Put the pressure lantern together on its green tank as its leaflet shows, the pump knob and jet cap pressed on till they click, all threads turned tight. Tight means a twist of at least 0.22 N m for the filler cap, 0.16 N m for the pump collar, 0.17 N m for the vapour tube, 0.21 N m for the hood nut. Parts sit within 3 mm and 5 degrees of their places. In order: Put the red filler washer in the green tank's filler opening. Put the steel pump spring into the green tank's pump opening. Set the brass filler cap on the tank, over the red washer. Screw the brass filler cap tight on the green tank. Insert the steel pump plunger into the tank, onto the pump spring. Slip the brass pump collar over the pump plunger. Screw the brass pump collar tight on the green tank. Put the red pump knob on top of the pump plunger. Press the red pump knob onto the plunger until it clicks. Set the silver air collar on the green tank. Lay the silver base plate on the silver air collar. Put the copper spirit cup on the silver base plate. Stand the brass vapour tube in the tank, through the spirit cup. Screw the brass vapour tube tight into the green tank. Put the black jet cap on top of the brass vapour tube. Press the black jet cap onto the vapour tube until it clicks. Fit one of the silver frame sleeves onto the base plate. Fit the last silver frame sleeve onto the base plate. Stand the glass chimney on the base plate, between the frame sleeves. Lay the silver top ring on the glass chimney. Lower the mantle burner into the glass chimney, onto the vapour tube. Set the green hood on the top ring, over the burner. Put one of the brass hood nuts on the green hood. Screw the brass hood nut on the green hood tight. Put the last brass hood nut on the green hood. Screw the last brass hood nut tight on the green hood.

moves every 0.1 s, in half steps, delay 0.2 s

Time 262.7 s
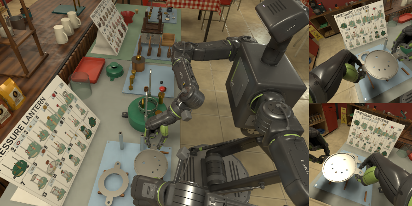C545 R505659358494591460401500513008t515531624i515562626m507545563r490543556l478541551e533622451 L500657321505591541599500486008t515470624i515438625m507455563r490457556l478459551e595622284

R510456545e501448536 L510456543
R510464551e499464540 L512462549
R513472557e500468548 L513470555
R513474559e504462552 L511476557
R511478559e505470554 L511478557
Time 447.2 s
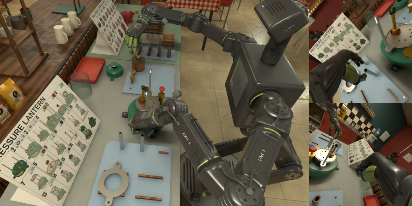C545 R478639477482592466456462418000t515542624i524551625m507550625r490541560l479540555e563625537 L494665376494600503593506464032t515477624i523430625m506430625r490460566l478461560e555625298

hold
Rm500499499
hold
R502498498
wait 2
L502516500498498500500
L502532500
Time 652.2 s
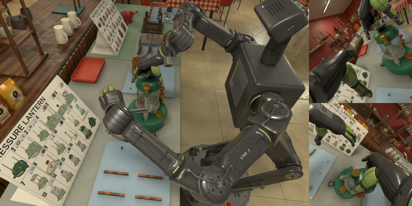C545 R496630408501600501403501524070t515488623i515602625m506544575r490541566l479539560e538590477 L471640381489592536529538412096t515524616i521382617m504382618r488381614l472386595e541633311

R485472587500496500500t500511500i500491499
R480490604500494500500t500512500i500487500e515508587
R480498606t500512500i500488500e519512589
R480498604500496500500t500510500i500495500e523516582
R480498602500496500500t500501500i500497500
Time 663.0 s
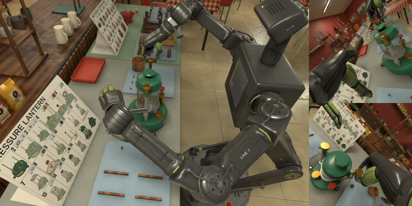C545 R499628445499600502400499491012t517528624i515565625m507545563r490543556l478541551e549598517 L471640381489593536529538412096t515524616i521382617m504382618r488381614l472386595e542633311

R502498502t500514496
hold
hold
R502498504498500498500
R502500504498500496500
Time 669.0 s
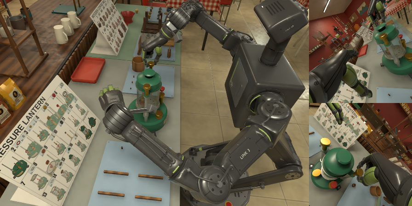C545 R500633445501600501400501491010t508529624i521563626m507545569r490542562l479540556e549601518 L471640381489593536529538412096t515524616i521382617m504382618r488381614l472386595e542633311

Rt501498500i498502500
Rt500495500i499505500
Rt497495500i501504500
Rt492498500i506501500
Rt486503500i512497500
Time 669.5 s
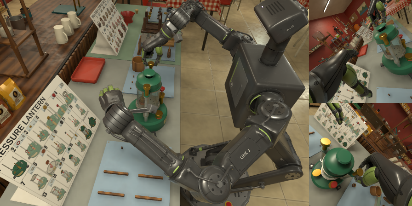C545 R500633445501600501400501491015t516526624i515567626m507545570r490542563l479540557e549601518 L471640381489592536529538412096t515524616i521382617m504382618r488381614l472386595e542633311

Rt485507500i514493500
Rt490508500i509492500
Rt499510499i502491499
Rt507512499i495489498
Rt510512498i493488496
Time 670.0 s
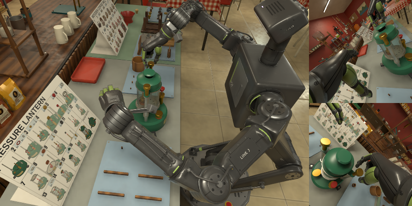C545 R500633445501600501400501491012t500528625i530564626m507545570r490542563l479540557e549601518 L471640381489593536529538412096t515524616i521382617m504382618r488381614l472386595e542633311

Rt511508499i495492497
Rt511507499i495492497
Rt512507499i495492497
Rt512508498i494492496
Rt513509497i494492496
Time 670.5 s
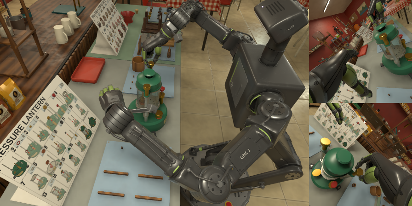C545 R500633446501600501400501491004t501533624i528559625m507545570r490542563l479540557e549601518 L471640381489593536529538412096t515524616i521382617m504382618r488381614l472386595e542633311

Rt513510497i494491496
Rt512511497i494490497
Rt511512497i495489497
hold
Rt503499500i497501500
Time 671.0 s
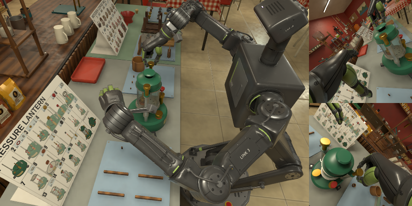C545 R500633446501600501400501491011t509528624i520564626m507545570r490542563l479540557e549601518 L471640381489593536529538412096t515524616i521382617m504382618r488381614l472386595e542633311

Rt502496499i499504499
Rt501495499i500504499
Rt495497500i504502500
Rt489501500i510499500
Rt485506500i514495500
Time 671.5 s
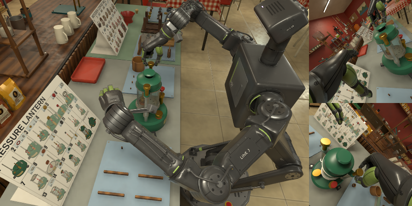C545 R500633445501600501400501491017t515525624i515568625m507545570r490542563l479540557e549601518 L471640381489593536529538412096t515524616i521382617m504382618r488381614l472386595e542633311

Rt487508500i512493500
Rt495509500i505492500
Rt504511499i498490498
Rt509513499i493487497
Rt511508500
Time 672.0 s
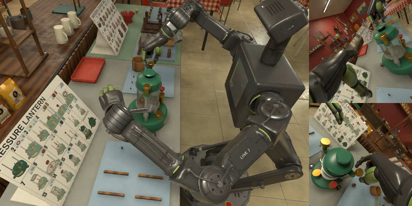C545 R500633445501600501400501491008t498531624i531562626m507545570r490542563l479540557e549601518 L471640381489593536529538412096t515524616i521382617m504382618r488381614l472386595e542633311

Ri495492498
Rt510506499i495493497
Rt511507498i494493496
Rt512507497i494493496
Rt512509497i494492496
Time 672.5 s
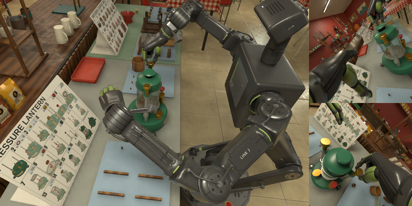C545 R500633445501600501400501491002t502534625i528558626m507545570r490542563l479540557e549601518 L471640381489593536529538412096t515524616i521382617m504382618r488381614l472386595e542633311

Rt512510497i494491497
Rt511511497i495490497
Ri496489496
Rt504500500i497501500
Rt502497500i498503500
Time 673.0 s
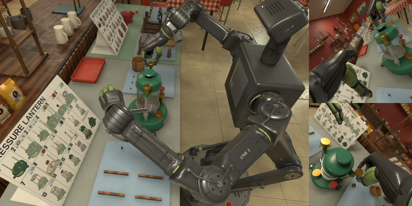C545 R500633446501600501400501491011t511528625i518564626m507545570r490542563l479540557e549601518 L471640381489593536529538412096t515524616i521382617m504382618r488381614l472386595e542633311

Rt501495499i499504500
Rt498497499i502503499
Rt492499500i508501500
Rt486504500i513497500
Rt486507500i514493500
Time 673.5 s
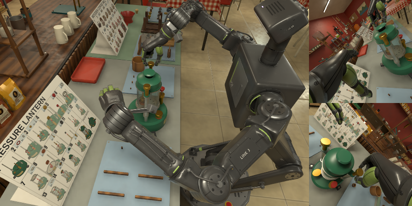C545 R500633445501600501400501491017t515524624i515568626m507545570r490542563l479540557e549601518 L471640381489592536529538412096t515524616i521382617m504382618r488381614l472386595e542633311

Rt491509500i508492500
Rt500510500i500491499
Rt508512499i494488497
Rt510512498i493488496
Rt511508499i495492497
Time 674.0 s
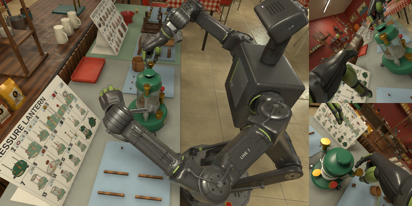C545 R500633445501600502400501491005t498532624i531560625m507545570r490542563l479540557e549601518 L471640381489593536529538412096t515524616i521382617m504382618r488381614l472386595e542633311

Rt511508499
Rt512508499i495492497
Rt513509498i494492497
Rt513509497i493492496
Rt513511496i494491496
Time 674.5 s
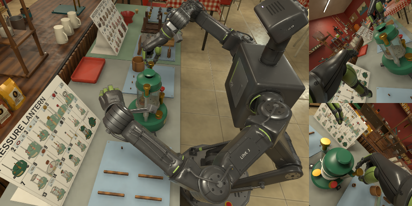C545 R500633445501600501400501491005t502532624i527559625m507545570r490542563l479540557e549601518 L471640381489593536529538412096t515524616i521382617m504382618r488381614l472386595e542633311

Rt512512496i495490496
Rt510513496i496489496
Ri497488497
Rt503499500i497502500
Rt501496500i499505500
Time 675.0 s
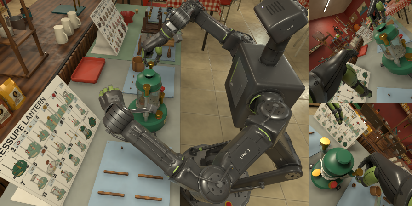C545 R500633446501600501400501491012t512528624i518564625m507545570r490542563l479540557e549601518 L471640381489593536529538412096t515524616i521382617m504382618r488381614l472386595e542633311

Rt500496500i501504500
Rt494498500i506502500
Rt488502500i511498500
Rt485506500i514494500
Rt489508500i511492500
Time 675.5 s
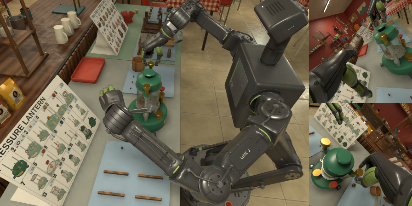C545 R500633445501600501400501491018t513524624i517569626m507545570r490542563l479540557e549601518 L471640381489592536529538412096t515524616i521382617m504382618r488381614l472386595e542633311

Rt497509499i504492499
Rt505511499i496489498
Rt510512499i493488497
Rt511508500
Rt511508499i495492497
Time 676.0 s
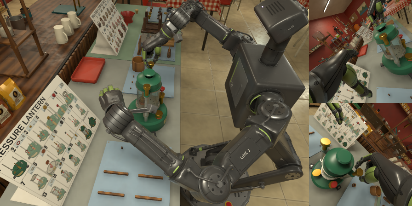C545 R500633445501600502400501491003t499533624i530558625m507545570r490542563l479540557e549601518 L471640381489593536529538412096t515524616i521382617m504382618r488381614l472386595e542633311

Rt511508499i494493497
Rt512509498
Rt512510497i494492496
Rt512511496i494492496
Rt511512496i493491496
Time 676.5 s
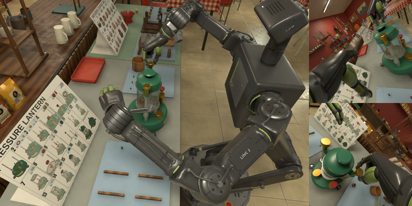C545 R500633445501600501400501491007t504531625i526560626m507545570r490542563l479540557e549601518 L471640381489592536529538412096t515524616i521382617m504382618r488381614l472386595e542633311

Rt510513496
Rt508513496i497489497
Rt501500499i497501500
Rt499496500i498504500
Rt498495500i499505500
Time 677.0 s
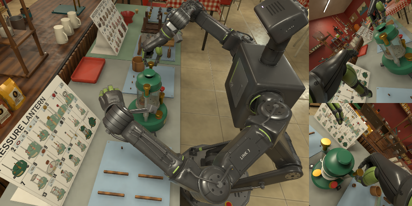C545 R500633445501600501400501491011t516528624i517564626m507545570r490542563l479540557e549601518 L471640381489592536529538412096t515524616i521382617m504382618r488381614l472386595e542633311

Rt495497500i503503500
Rt490500500i509500500
Rt486505500i514495500
Rt486508500i513493500
Rt494509499i507492499
